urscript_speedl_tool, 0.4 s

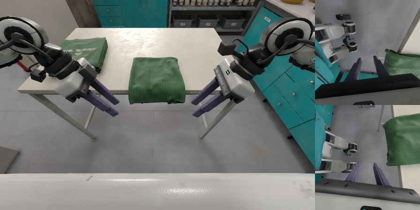R 140 341 229, -43 90 -6, 13 12 98, 46. L -156 341 232, 43 90 -6, -18 15 97, 46. Base. Head 0 55. Camera 1225, 0 82 58, 100 0 0

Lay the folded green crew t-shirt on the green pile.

speedl(in_tool([-0.043, 0.019, -0.018, 0.14, 0.51, 0.32]), a=5) # right
rq_move(163) # right
speedl(in_tool([0.042, 0.022, -0.018, 0.15, -0.51, -0.31]), a=5) # left
rq_move(163) # left
set_base([0.000, 0.000, 0.000])
set_head([0.00, 0.00])
